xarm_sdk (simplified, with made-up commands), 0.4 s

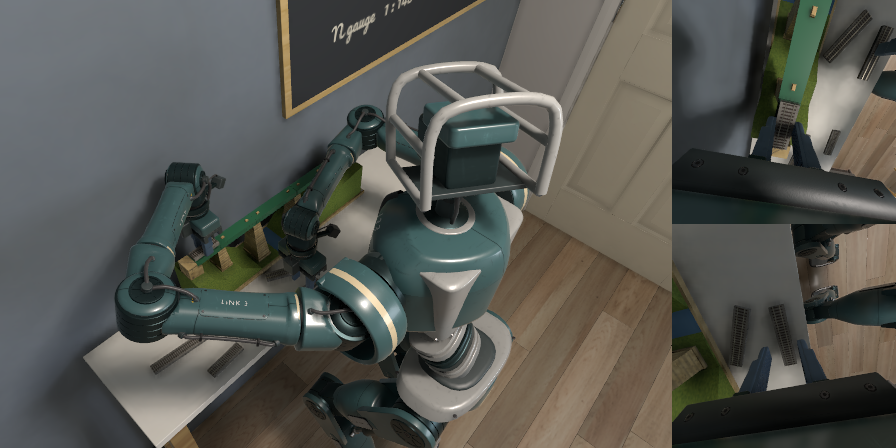R 289 95 57, 0 0 -100, -100 1 0, 37. L 462 235 164, 0 0 -100, -100 0 0, 23. Base. Camera -199 566 1034, 42 -51 -75, -74 -67 3
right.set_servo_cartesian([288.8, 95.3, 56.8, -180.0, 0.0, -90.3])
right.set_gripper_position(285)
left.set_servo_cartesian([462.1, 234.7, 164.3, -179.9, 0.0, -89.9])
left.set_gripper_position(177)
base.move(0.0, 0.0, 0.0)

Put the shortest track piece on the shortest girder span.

right.set_servo_cartesian([288.6, 95.4, 57.0, -179.9, 0.1, -90.5])
left.set_servo_cartesian([461.0, 235.4, 153.0, -180.0, 0.0, -89.9])
left.set_gripper_position(0)
base.move(-0.2, 0.1, 0.0)
